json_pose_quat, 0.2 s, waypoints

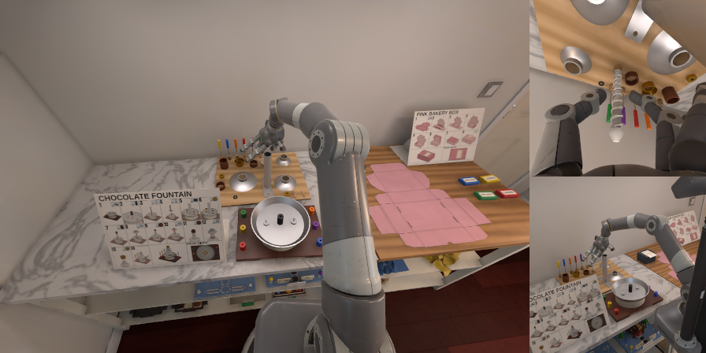R 829 182 162, 33 19 -93, -49 87 0, 39, tips 0 -32 176, 30 125 157, 0 30 178, -30 125 157. Base. Camera 21 160 782, 70 3 -71, 4 -100 0
{"arm": {"position": [0.829, 0.182, 0.162], "rotation": [0.185, -0.249, 0.949, 0.051], "gripper": 0.039, "thumb": [0.000, -0.032, 0.176], "index": [0.030, 0.125, 0.157], "middle": [0.000, 0.030, 0.178], "ring": [-0.030, 0.125, 0.157]}, "base": [0.000, 0.000, 0.000]}

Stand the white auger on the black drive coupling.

{"arm": {"position": [0.832, 0.185, 0.158], "thumb": [0.000, -0.033, 0.176], "index": [0.030, 0.125, 0.156]}}
